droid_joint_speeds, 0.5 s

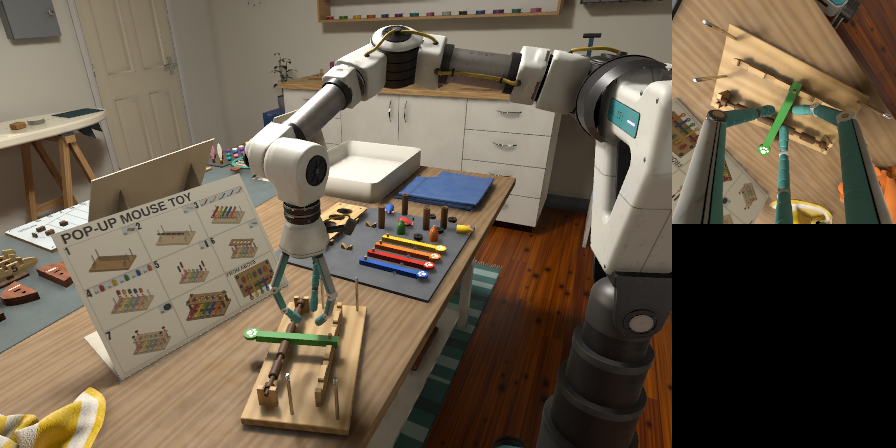R joints 104 10 -116 80 -76 70 156, 533 66 111, 2 -4 -100, 0 100 -4, 31, tips 0 -22 200, 19 11 200, -19 11 200. Torso joints 338. Base. Camera 313 690 612, 23 -87 -44, -97 -23 -4

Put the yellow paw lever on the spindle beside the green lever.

[0.14, 0.64, -0.12, 0.59, -0.14, -0.08, 0.03, 0.81, 0.000, 0.000, 0.000, 0.000, 0.000, 0.000, 0.000, 0.000, 0.000, 0.003, 0.000, 0.000, 0.000]
